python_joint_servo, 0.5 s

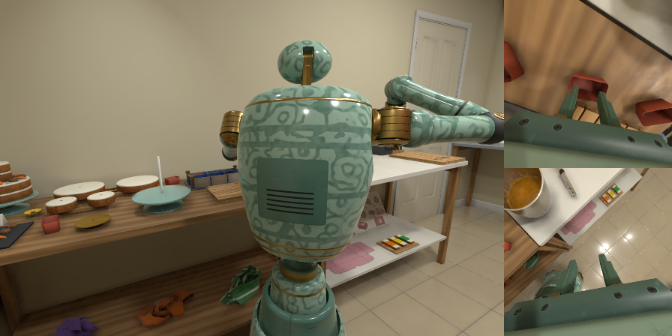R joints 84 68 -43 135 138 -135 96, 409 -294 1110, 40 2 -91, 25 -96 9, 40. L joints 68 31 -49 83 113 -139 59, 561 240 914, -1 0 -100, -50 -86 0, 36. Torso joints 296. Base. Camera -697 -114 1222, 91 35 -22, 35 -93 -3
right.servo_j([1.465, 1.187, -0.747, 2.358, 2.413, -2.353, 1.676])
right.gripper.move(0.040)
left.servo_j([1.184, 0.548, -0.847, 1.443, 1.964, -2.422, 1.036])
left.gripper.move(0.036)
torso.move(0.296)
base.move(0.000, 0.000, 0.000)

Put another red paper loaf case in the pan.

right.servo_j([1.466, 1.187, -0.747, 2.358, 2.413, -2.353, 1.676])
left.servo_j([1.110, 0.531, -0.813, 1.431, 1.840, -2.347, 0.942])
left.gripper.move(0.047)
